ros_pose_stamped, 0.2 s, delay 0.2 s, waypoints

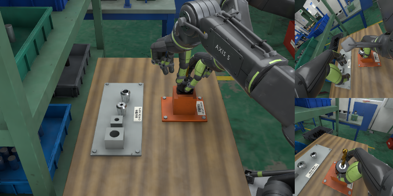R 394 131 112, 45 22 -87, 43 -90 0, 44, tips 15 16 125, 24 74 126, 7 75 126, -10 43 56, -22 41 51. L 396 256 215, 0 0 -100, -77 64 0, 34, tips 15 -22 124, 23 -71 125, 6 -71 125, -10 -40 66, -21 -39 59. Base. Camera 191 888 655, 32 -72 -62, -92 -40 0
right_pose: {position: {x: 0.3941, y: 0.1312, z: 0.1116}, orientation: {x: -0.942, y: -0.213, z: -0.253, w: 0.058}}
right_gripper: {position: 0.0435}
right_thumb: {thumb_x: 0.0146, thumb_y: 0.0158, thumb_z: 0.1246}
right_index: {index_x: 0.0245, index_y: 0.0737, index_z: 0.1257}
right_middle: {middle_x: 0.0065, middle_y: 0.0749, middle_z: 0.1259}
right_ring: {ring_x: -0.0101, ring_y: 0.0434, ring_z: 0.0558}
right_little: {little_x: -0.0219, little_y: 0.0414, little_z: 0.0509}
left_pose: {position: {x: 0.3956, y: 0.2556, z: 0.2148}, orientation: {x: -0.426, y: 0.905, z: -0.002, w: 0.001}}
left_gripper: {position: 0.0343}
left_thumb: {thumb_x: 0.0150, thumb_y: -0.0220, thumb_z: 0.1240}
left_index: {index_x: 0.0235, index_y: -0.0713, index_z: 0.1254}
left_middle: {middle_x: 0.0061, middle_y: -0.0713, middle_z: 0.1251}
left_ring: {ring_x: -0.0098, ring_y: -0.0400, ring_z: 0.0657}
left_little: {little_x: -0.0214, little_y: -0.0391, little_z: 0.0595}
base: {forward: 0.0000, left: 0.0000, turn_left: 0.000}

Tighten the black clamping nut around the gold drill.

right_pose: {position: {x: 0.3929, y: 0.1318, z: 0.1107}, orientation: {x: -0.942, y: -0.212, z: -0.253, w: 0.059}}
right_gripper: {position: 0.0742}
right_thumb: {thumb_x: 0.0148, thumb_y: 0.0018, thumb_z: 0.1239}
right_index: {index_x: 0.0235, index_y: 0.0913, index_z: 0.1250}
right_middle: {middle_x: 0.0066, middle_y: 0.0919, middle_z: 0.1252}
right_ring: {ring_x: -0.0101, ring_y: 0.0428, ring_z: 0.0594}
right_little: {little_x: -0.0209, little_y: 0.0393, little_z: 0.0550}
left_pose: {position: {x: 0.3957, y: 0.2551, z: 0.2149}, orientation: {x: -0.426, y: 0.905, z: -0.003, w: -0.002}}
left_gripper: {position: 0.0338}
left_thumb: {thumb_x: 0.0150, thumb_y: -0.0221, thumb_z: 0.1240}
left_index: {index_x: 0.0231, index_y: -0.0720, index_z: 0.1246}
left_middle: {middle_x: 0.0061, middle_y: -0.0722, middle_z: 0.1251}
left_ring: {ring_x: -0.0099, ring_y: -0.0401, ring_z: 0.0655}
left_little: {little_x: -0.0207, little_y: -0.0391, little_z: 0.0588}
base: {forward: -0.0002, left: 0.0000, turn_left: 0.000}
